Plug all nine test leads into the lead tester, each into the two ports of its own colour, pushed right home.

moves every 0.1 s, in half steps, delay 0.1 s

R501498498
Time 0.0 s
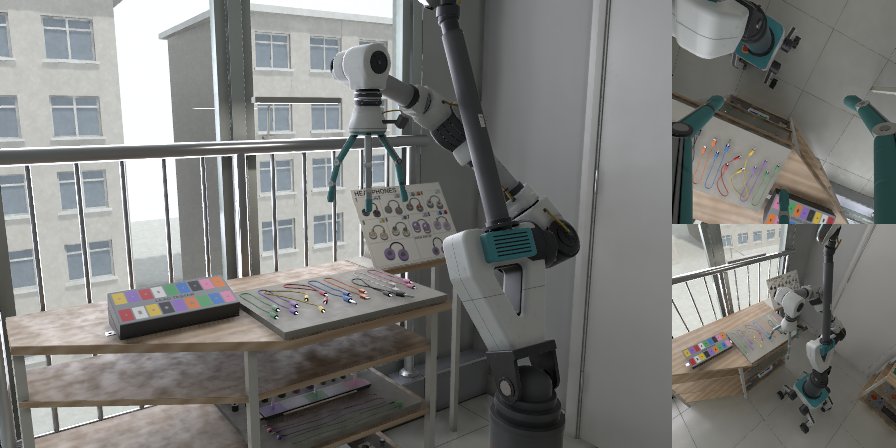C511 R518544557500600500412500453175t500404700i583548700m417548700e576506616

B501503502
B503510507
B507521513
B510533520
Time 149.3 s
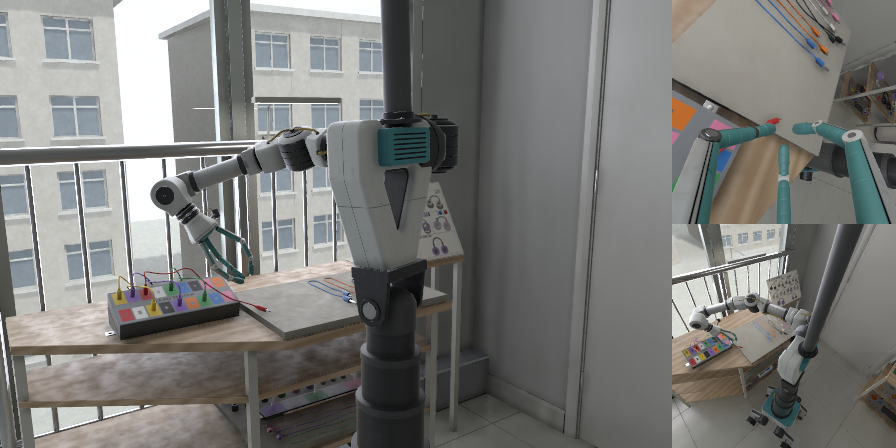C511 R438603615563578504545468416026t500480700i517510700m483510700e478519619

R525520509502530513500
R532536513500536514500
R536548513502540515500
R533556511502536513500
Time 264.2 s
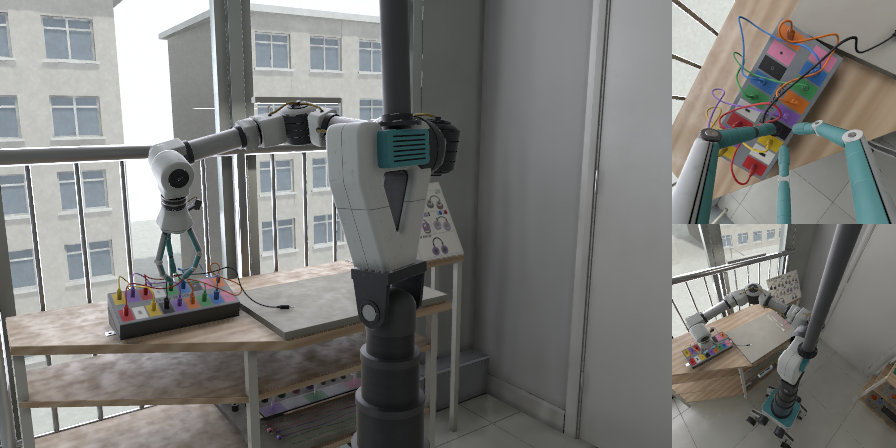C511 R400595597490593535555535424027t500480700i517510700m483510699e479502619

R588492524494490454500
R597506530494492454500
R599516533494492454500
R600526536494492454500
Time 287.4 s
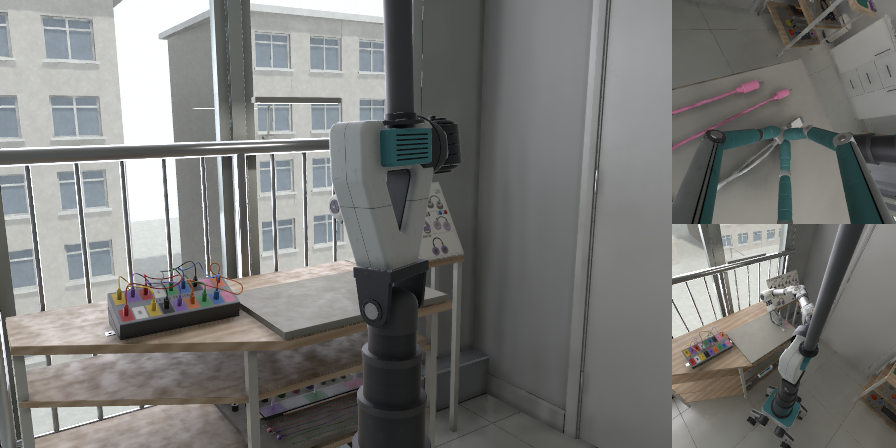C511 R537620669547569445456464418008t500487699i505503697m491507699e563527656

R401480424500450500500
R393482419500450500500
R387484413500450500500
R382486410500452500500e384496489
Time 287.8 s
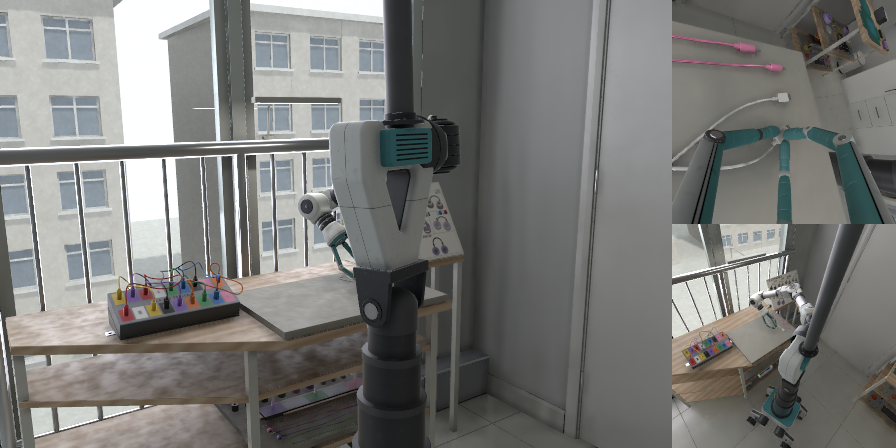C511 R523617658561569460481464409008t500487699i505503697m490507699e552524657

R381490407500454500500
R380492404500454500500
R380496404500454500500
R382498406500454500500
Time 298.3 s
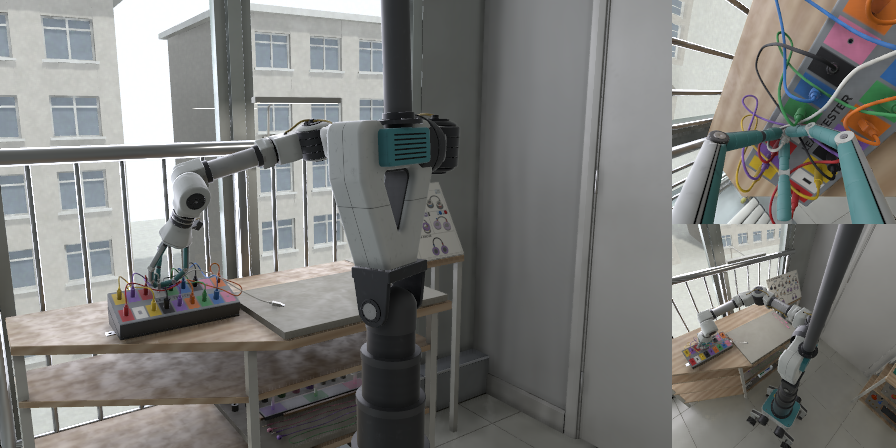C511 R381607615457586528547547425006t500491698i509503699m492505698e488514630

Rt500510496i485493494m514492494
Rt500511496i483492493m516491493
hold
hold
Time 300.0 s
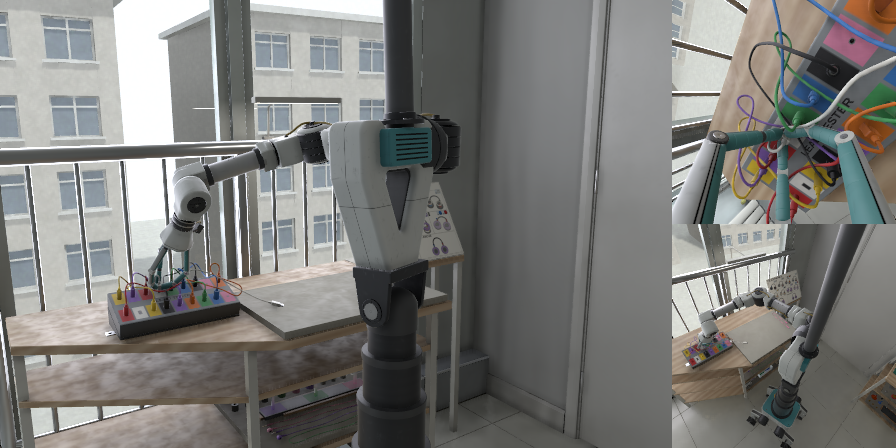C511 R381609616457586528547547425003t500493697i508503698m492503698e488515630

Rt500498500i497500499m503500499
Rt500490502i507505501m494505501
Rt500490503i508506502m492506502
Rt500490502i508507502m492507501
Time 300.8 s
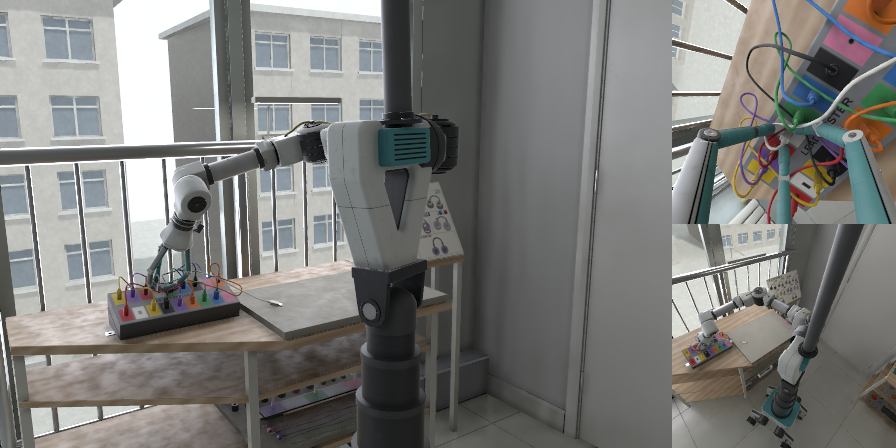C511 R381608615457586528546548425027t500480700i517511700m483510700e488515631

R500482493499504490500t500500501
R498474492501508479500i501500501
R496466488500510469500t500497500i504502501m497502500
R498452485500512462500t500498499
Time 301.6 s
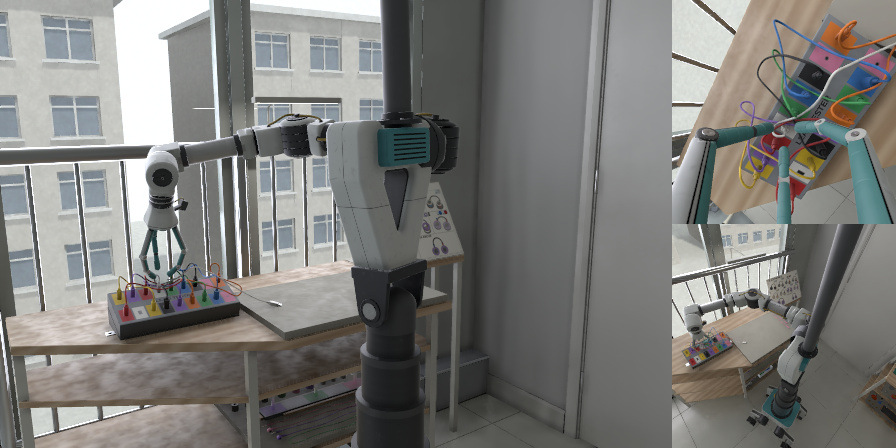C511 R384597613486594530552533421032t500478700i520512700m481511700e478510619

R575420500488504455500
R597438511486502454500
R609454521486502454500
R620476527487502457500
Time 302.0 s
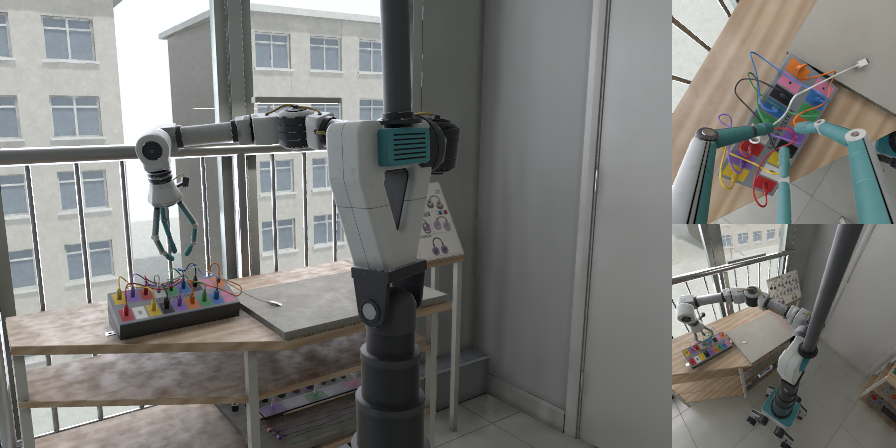C511 R398585613510597524556514418032t500478700i520511699m481511700e477505617

R622492531487502457500
R623510534487502457500
R622524536487502457500e525518532
R617542535488502455500e516510519
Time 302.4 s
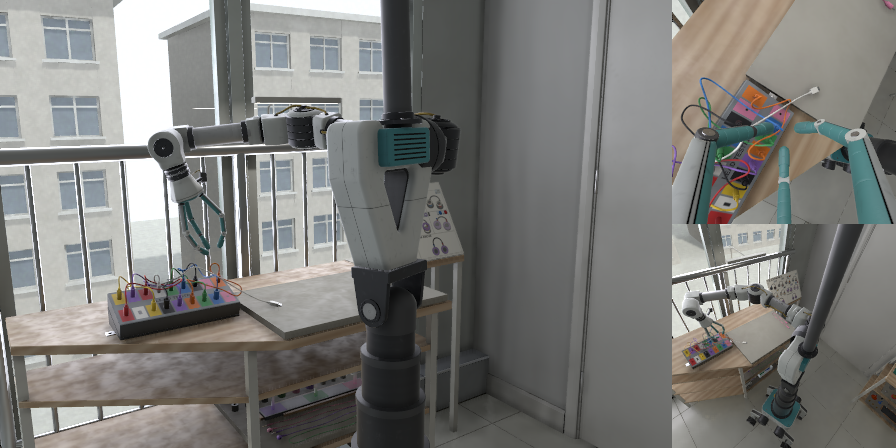C511 R419584618533593516556495418032t500478700i520511699m481511700e482505623

R610554535488502455500e510516511
R594564530489502458500
R579570525489502465500
R558568517493502474500
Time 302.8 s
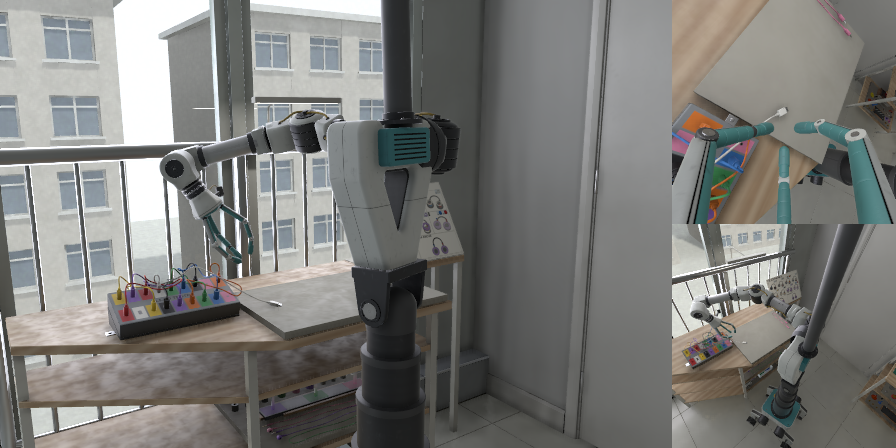C511 R438592624555583510552476418032t500478700i520511699m481511700e484508626

R540558511495502485500
R523540505
R513526501499500497500
hold
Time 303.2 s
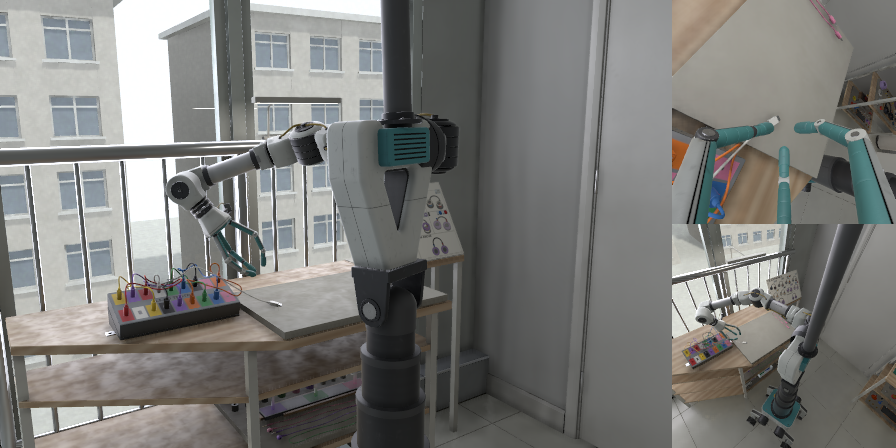C511 R445601626562578507548469418032t500478700i520511699m481511700e485515627

hold
hold
hold
R508506498501504503500
R516516501501510506500
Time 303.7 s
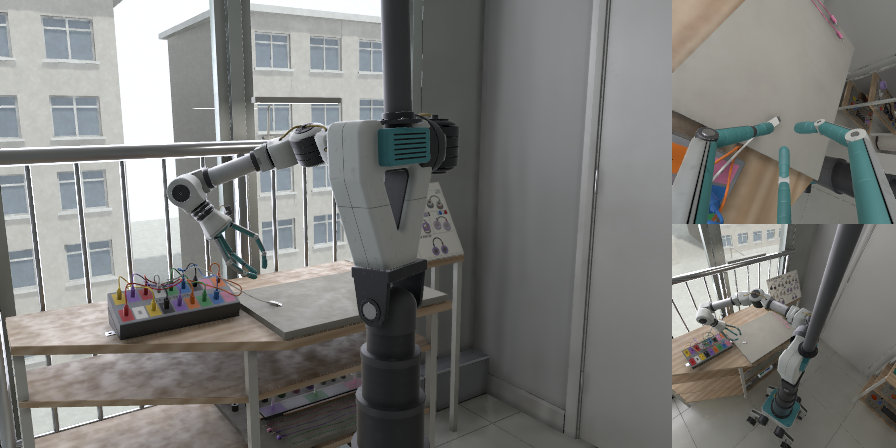C511 R445602626562578507549468419032t500478700i520511699m481511700e485516627

R530536505501516510500
R541556506500522512500
R541566506500520512500
R533566504499516509500
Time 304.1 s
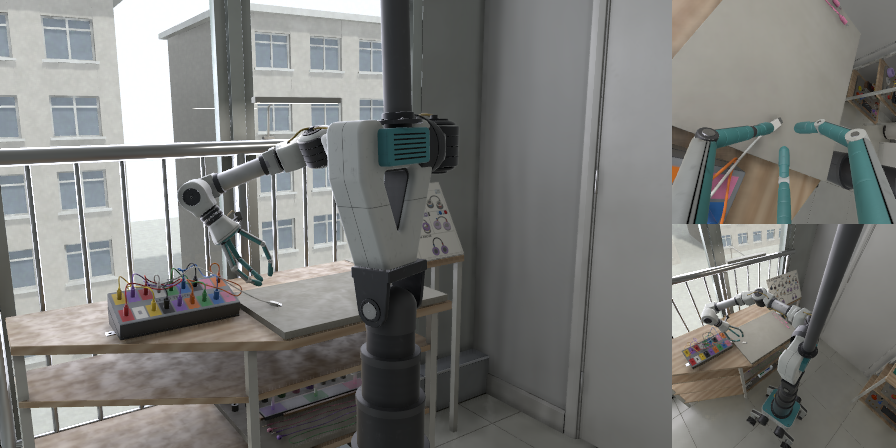C511 R451611627558581501542471414032t500478700i520511699m481511700e492519634

R521550501500510507500
R512532500
R504516498
R502506497
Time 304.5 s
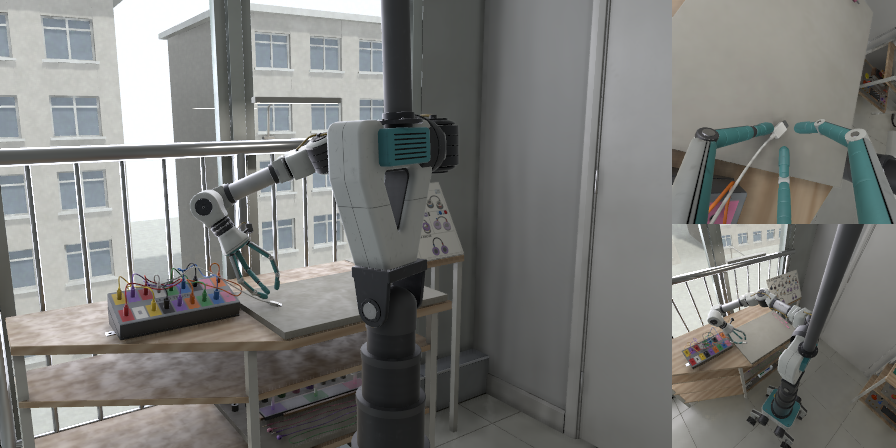C511 R453618627556583498539472412032t500478700i520511699m481511700e495522636

hold
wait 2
R507504497t500503499i497498499m503498499
R514514497499498497500t500505499i495497499m506496499
R517524496t500502500i498499500m502498500
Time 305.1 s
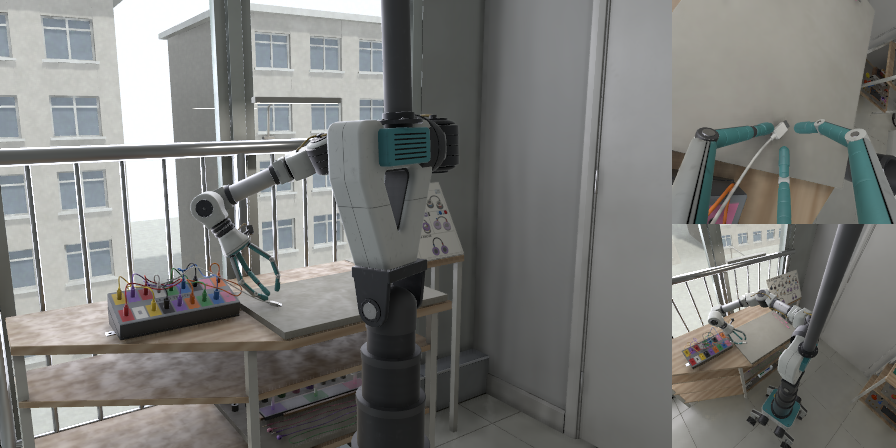C511 R453618627555583498539472412030t500478699i519511699m482511699e495523636

R514528497t500498501i501501501m498501501
R509524496
R507520497t500499500
Ri501500500
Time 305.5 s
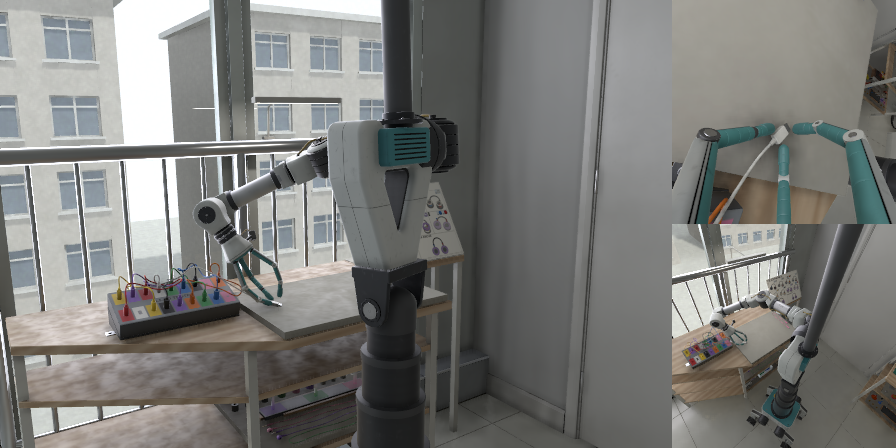C511 R456623627556583498539472412028t500479700i518510700m482510700e496526636

hold
hold
Rt500504500i496497500m505497500
hold
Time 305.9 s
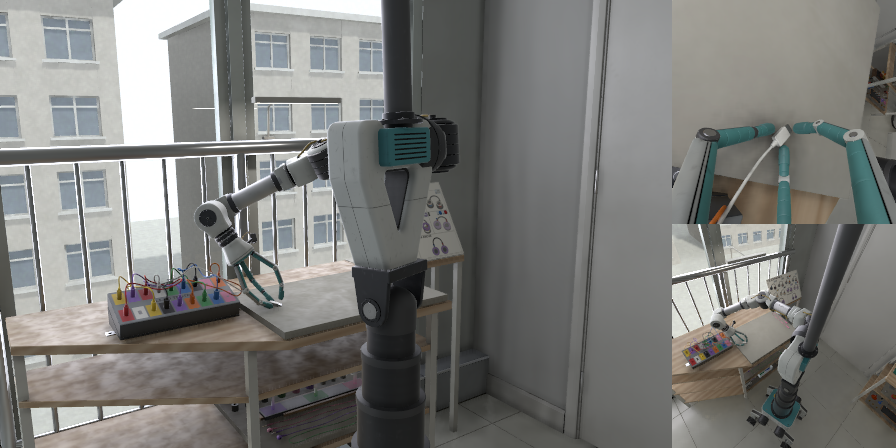C511 R456624627556583498539472412029t500479699i518510700m482510700e496526636

Rt500504500i495498500m505497500
Rt500504500i495498500m504498500
Rt500504500m501499500
R501498498t500503499i496498498m505496498
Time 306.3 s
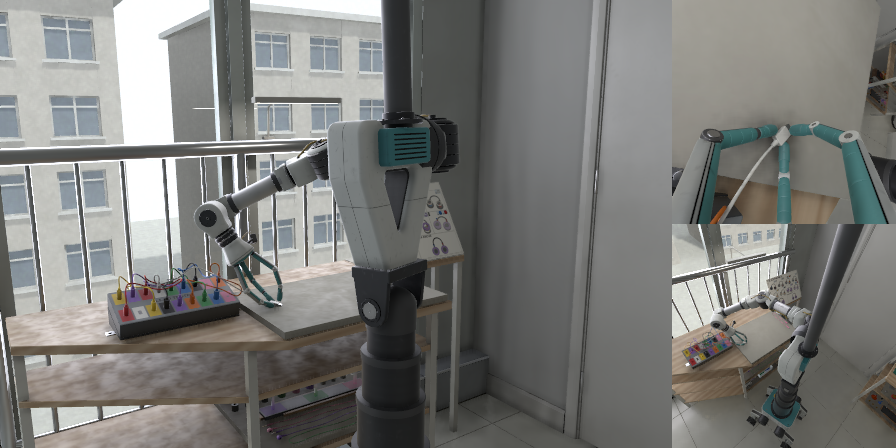C511 R456624627556583498539472412018t500484699i513507700m487508700e496526636

Ri497498498m506495497
Rt500504499i496497499m508493497
Rt500505499m506494498
Ri498499500
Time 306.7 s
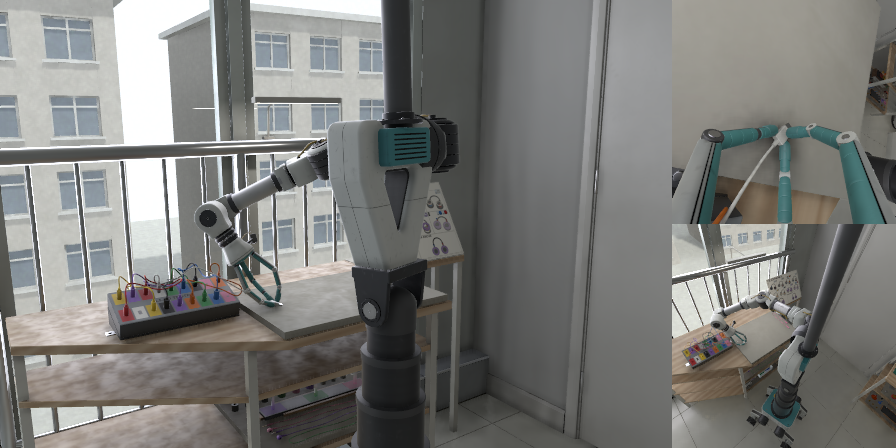C511 R456624627556583498539472412013t500484699i508505698m489508699e496526636

Rm504494499
hold
R500496496
R500492493501496498500
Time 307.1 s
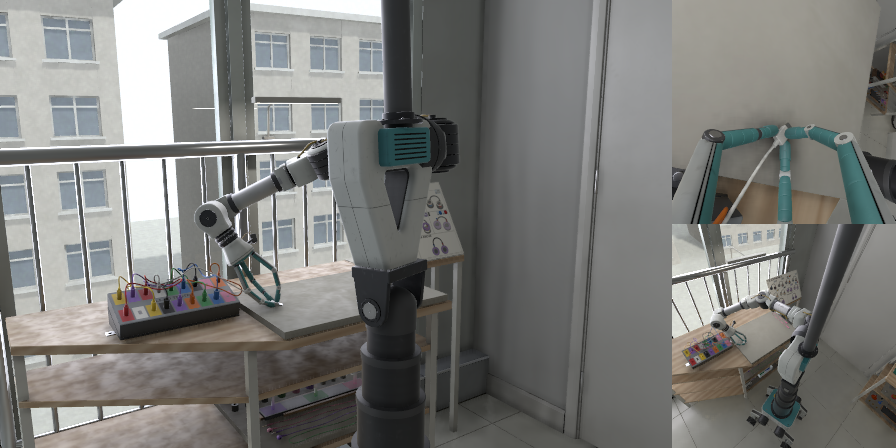C511 R456624627556583498539472412011t500485699i507504698m489508700e496526636

R497484489501492498500m505493497
R493476477503484495500
R490472463504474490500
R485474448504466486500
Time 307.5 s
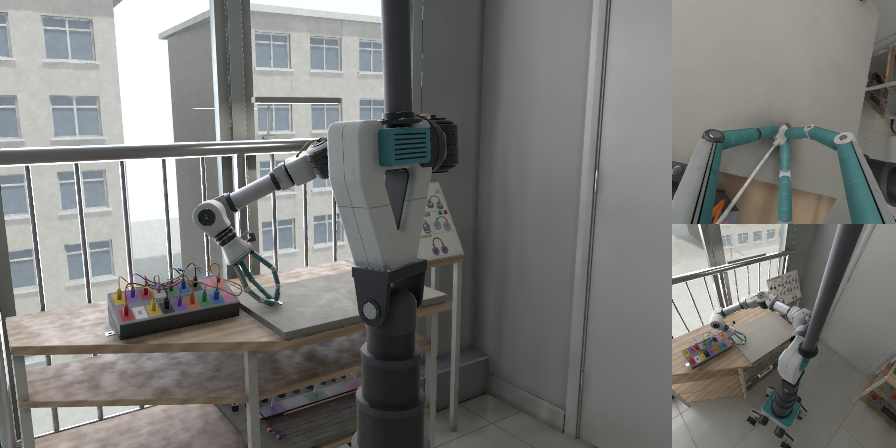C511 R456623626557582501542472414011t500485699i506504698m490508700e495525636

R482478437505460484500m503493498
R479486428505458484500
R478492425505456484500
R480502426503456483500
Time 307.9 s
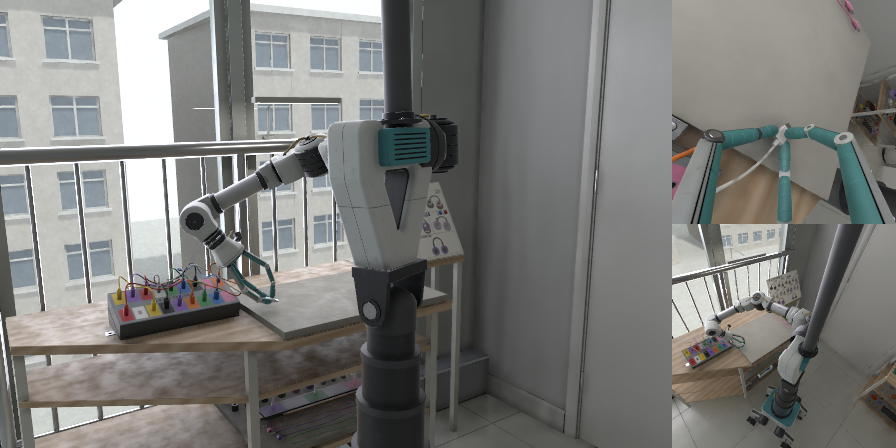C511 R454619618562577515557470423011t500485700i506504698m489508700e486524628

R482510430503458483500
R486518439504462486500
R488520450505468489500m507495498
R494520468503478492500
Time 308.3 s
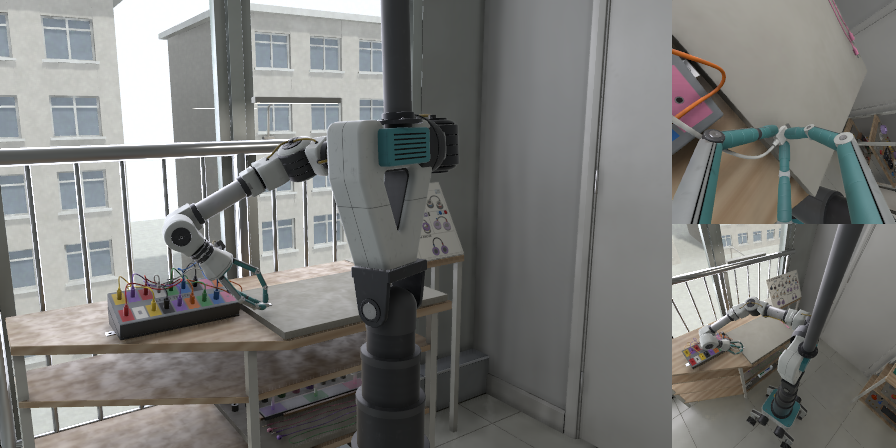C511 R450620608563571532570465438011t500485700i506504698m489507700e477526617

R498516480
R499508490501494498500
hold
hold
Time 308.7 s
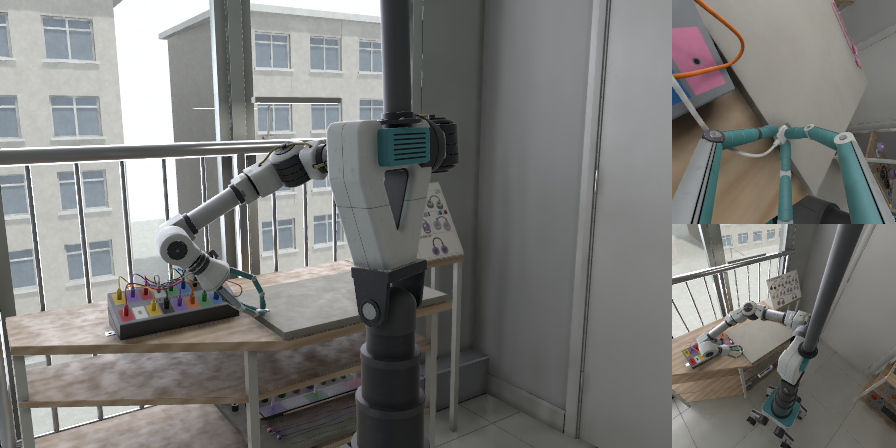C511 R450623605562568539575463445011t500485700i506504698m490508700e474528611

hold
R498506499500508500500t500507498i497498499m508493497
R496514500500516500500t500509498i495497498m510492496
R496516500t500509497
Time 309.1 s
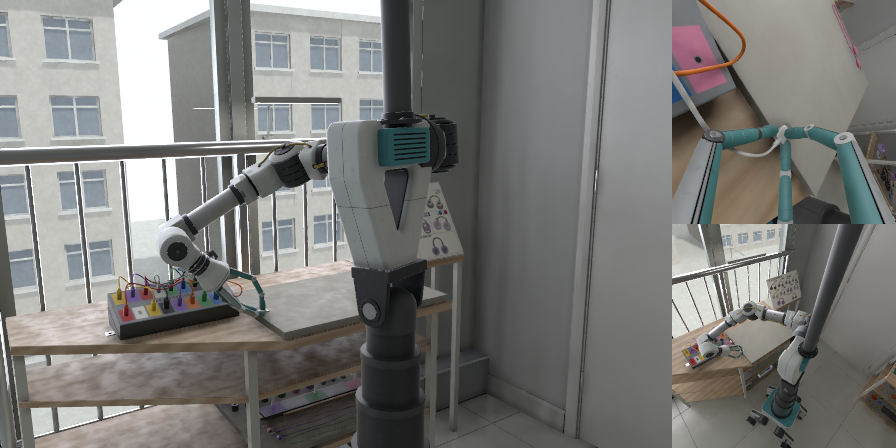C511 R449623605562568539575464445011t500485699i506504698m490508700e473528611

R497514498502510501500
R498508496515504502500t500506498i498499499m506493497
R498508492528502504500t500501500i505502501m500496499
R497508489541502502500t500498500i508504502m496499499
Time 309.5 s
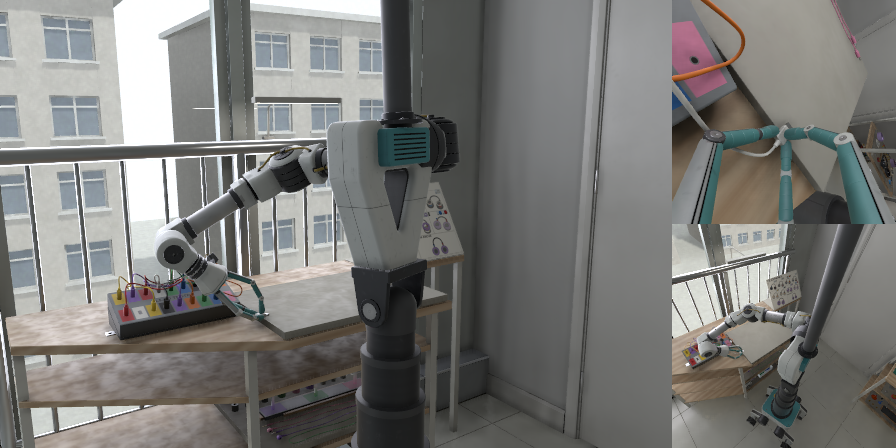C511 R449625605564568536571465439010t500486699i505504698m490509700e473531609

R497510489547502503500t500498500i509504502m496499499
R497510489550504503500t500498500i506503501m495498499
R499508490547504503500i502501500m497499500
R500504493536504503500
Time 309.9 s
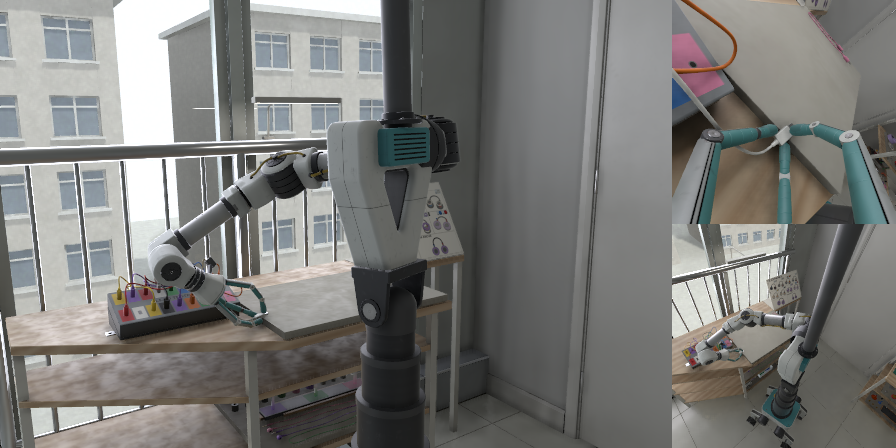C511 R448627604564557552570484430021t500483699i515508699m485508699e468536597

Rm501500500
Rt500501500
R501498498503500499500m501500500
hold
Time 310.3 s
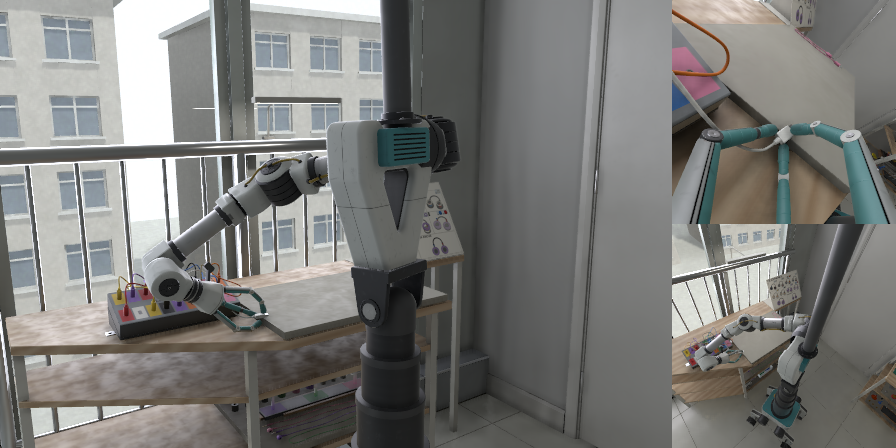C511 R448627604564551557569494428021t500483699i515508699m485508699e467537594

Rt500503500i498499500m502499500
Rt500505500i496498500m504498500
Rt500505500
Rt500505500i496498500m504498500
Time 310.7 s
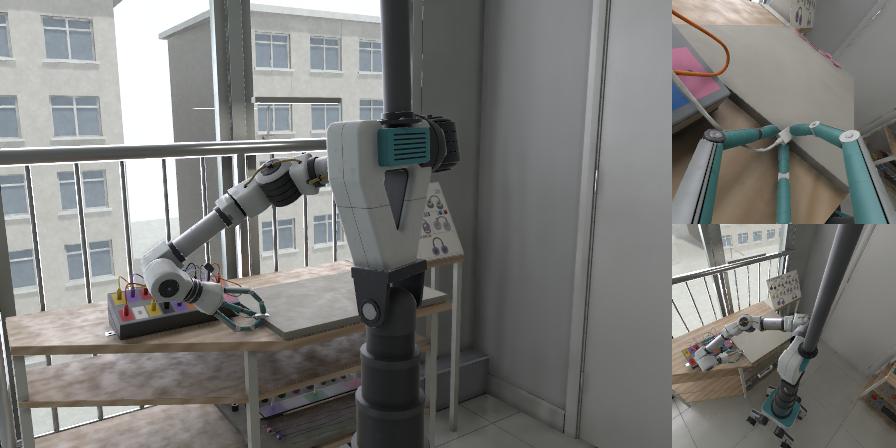C511 R448627604564550558569494428016t500486700i513507699m487507699e467537594

Rt500499500i501500500m504498500
Rt500504499i495497499m504498499
Rt500509497i489494496m509495496
Rt500512496i486492495m512493495
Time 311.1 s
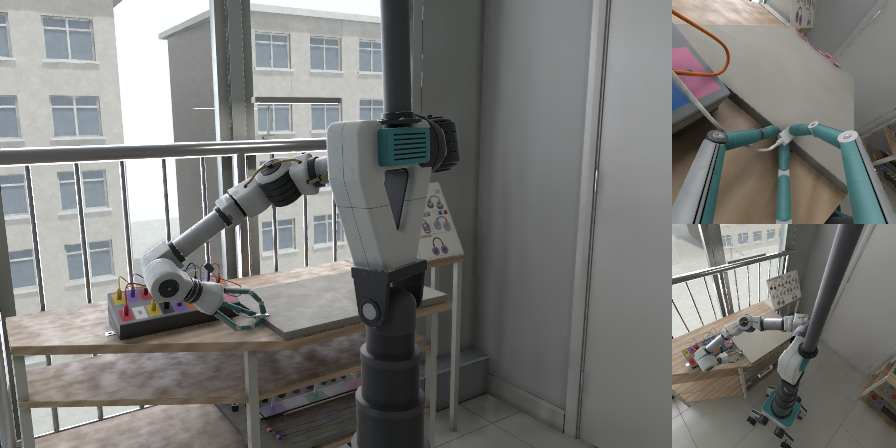C511 R448627604564550558569494428013t500488700i513507700m490506700e467537594

hold
Rt500509497i485492494m512493495
Rt500509497i484492494m512493495
hold
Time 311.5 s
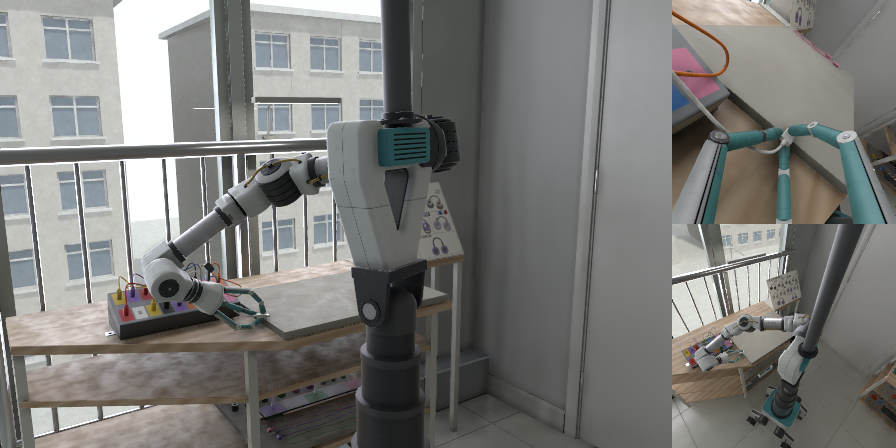C511 R448627604564550558569494428008t500492699i512506700m492505699e467537594

Rt500509497
hold
hold
R497486501499500502500t500511496i482490493m515492494
R492468505498500503500i481489492m516491493
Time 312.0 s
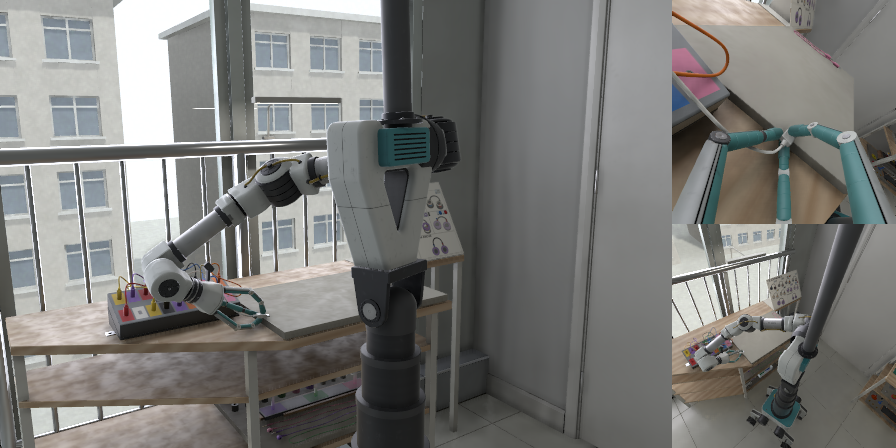C511 R448627604564550558569494428007t500492698i512506700m492505699e467537594

R485436509496498510500t500512496
R475410513496498518500t500507498i487493495m510494496e505408548
R468394513493498531500
R460388511490498539500
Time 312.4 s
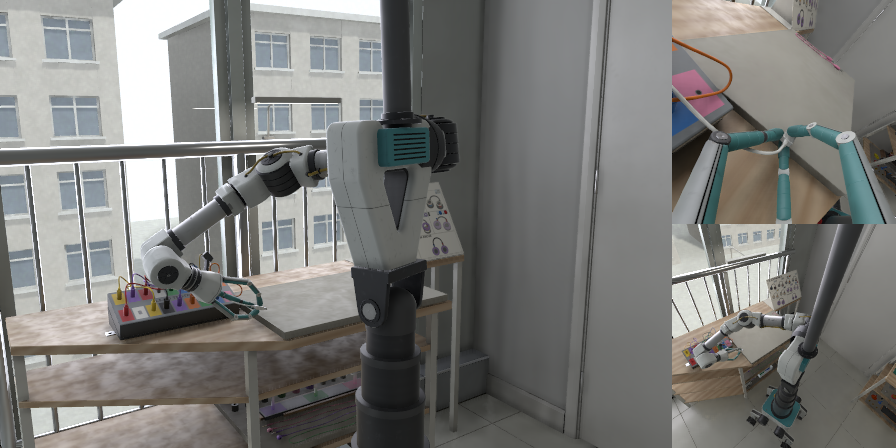C511 R446619606561554557570496429005t500493698i510506699m492504699e467530598

R451390507487496544500t500508497i486492494m512494495
R445396501486496545500
R437404496488496546500i487493495m511494496
R432412493488496546500
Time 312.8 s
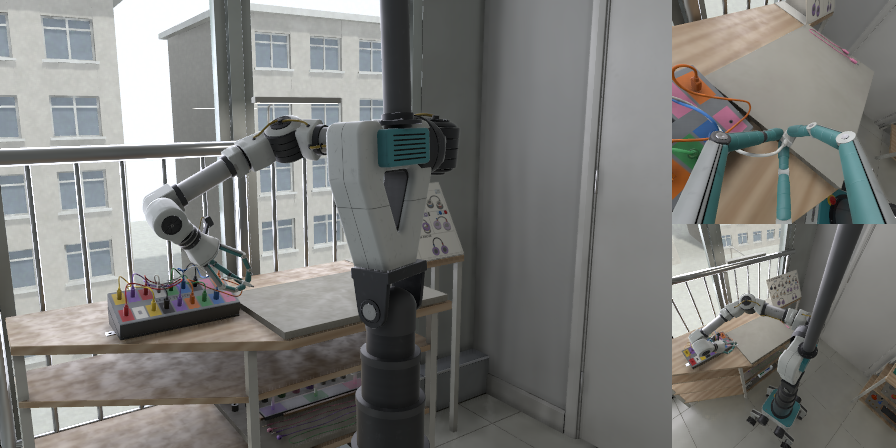C511 R437603607546571554571507430006t500493698i510506699m492504699e471510609

R427420488488496546500
R424428486488496546500
R422436482488494546500
R418444480487494548500
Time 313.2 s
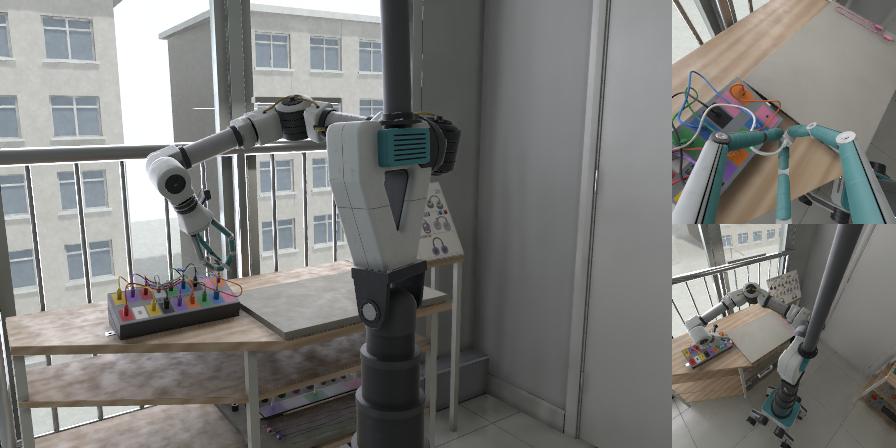C511 R424591605524584549569521431006t500493698i510506699m492504699e477498615

R417454479487494548500
R418466477487496548500
R419476475488496546500
R420486474487496548500
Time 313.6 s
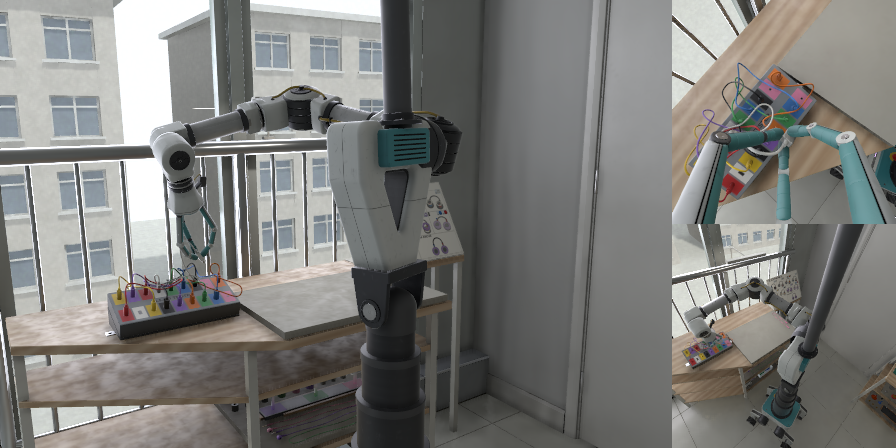C511 R409584602499590543564533431006t500493698i510506699m492504699e481492618

R424498474487494548500
R427508473487494548500
R431520474488494546500
R435534472487494544500
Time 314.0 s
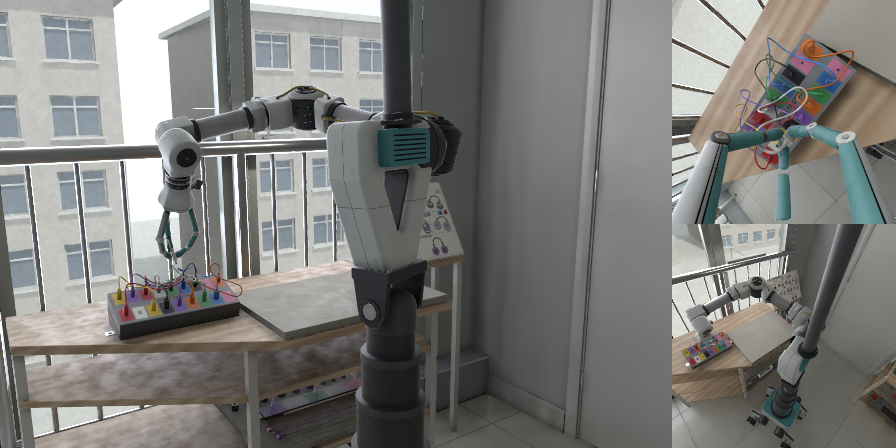C511 R393583597471589535554545429006t500493698i510506699m492504699e484494623

R438554471489496536500e494540506
R442572471492496528500
R449584473
R459590475
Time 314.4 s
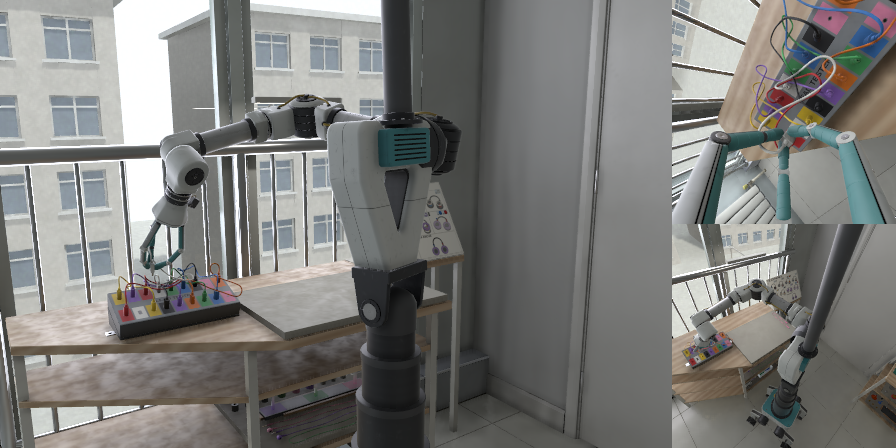C511 R383590593454584529547550427006t500493698i510506699m492504699e483499623

R474580481
R487564487
R495542492
R499524494
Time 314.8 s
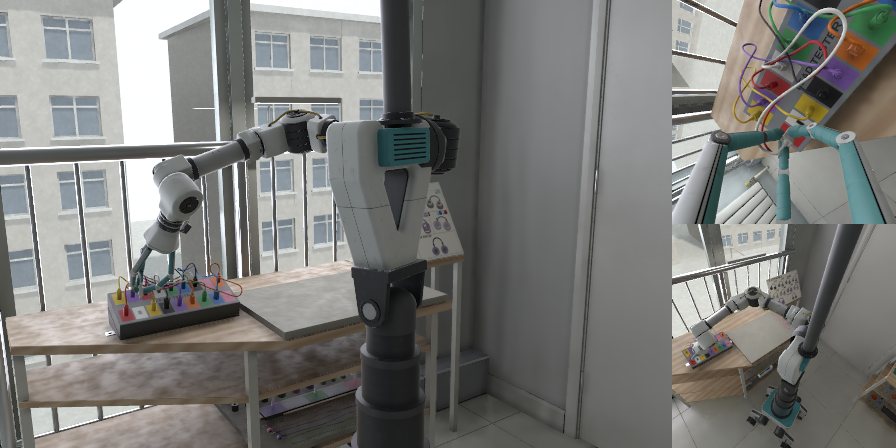C511 R377604590452583528546551427006t500493698i510506699m492504699e478508619

R500512496
hold
hold
hold
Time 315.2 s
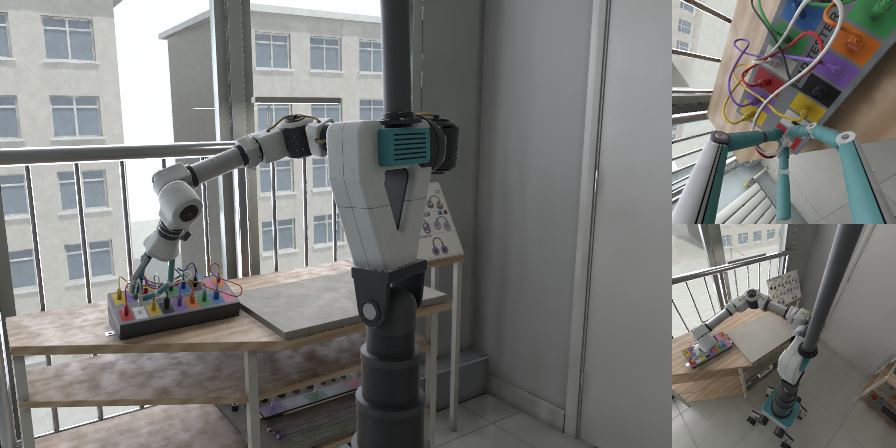C511 R377607590451583528546551427006t500493698i510506699m492504699e478511618

R500506500502498501500
R496514502504494500500
R495522504506492499500
R495524504508492498500
R495520504
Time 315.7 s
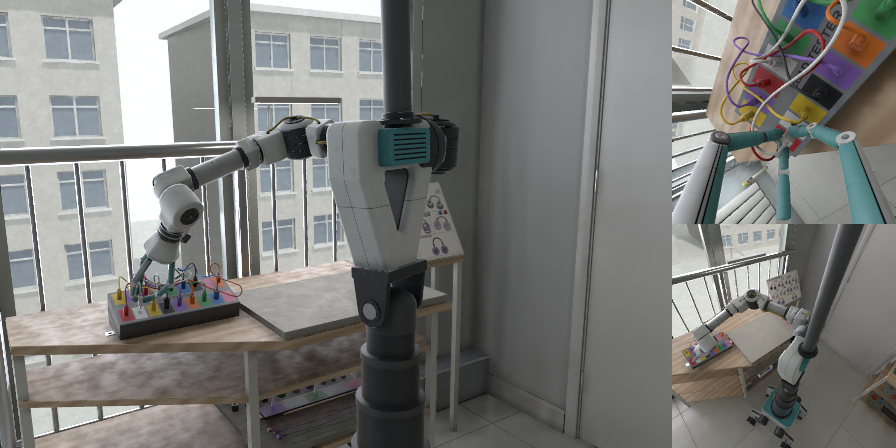C511 R377609590451582528547552429006t500493698i510506699m492504699e477512618

R498516503
R499512502
R499512502
R499510502
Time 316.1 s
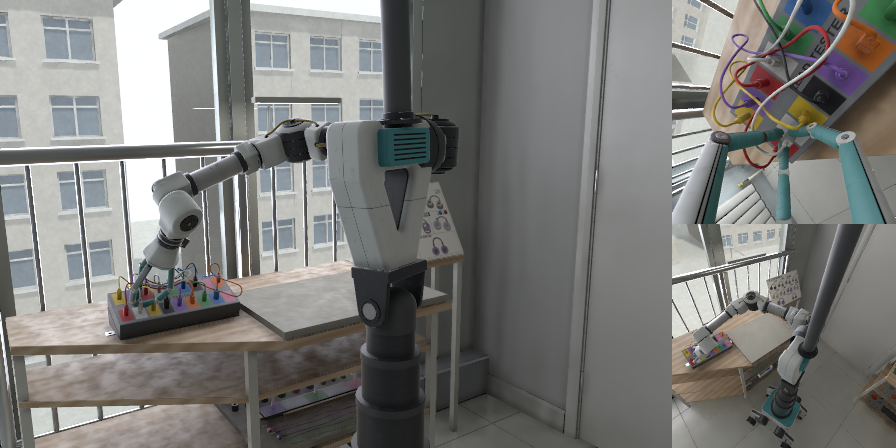C511 R376612591451582529549554432006t500493698i510506699m492504699e477514617

R499510502
Rt500508497i485492494m513494495
Rt500510497i484491494m515493494
Rt500512496i483490493m516492493
